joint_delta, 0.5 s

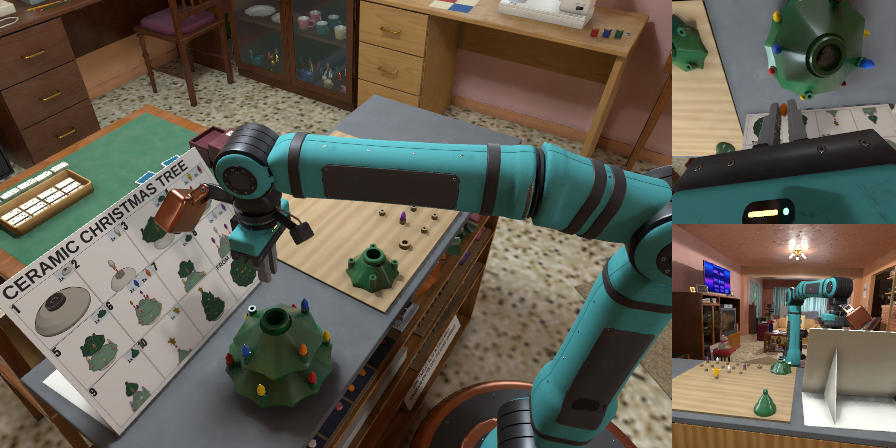R joints -12 -7 100 0 87 10, 574 106 176, 0 -1 -100, -3 100 -1, 11. Camera 227 590 812, 31 -67 -67, -91 -41 -1

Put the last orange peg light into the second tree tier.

R459519507501470555497
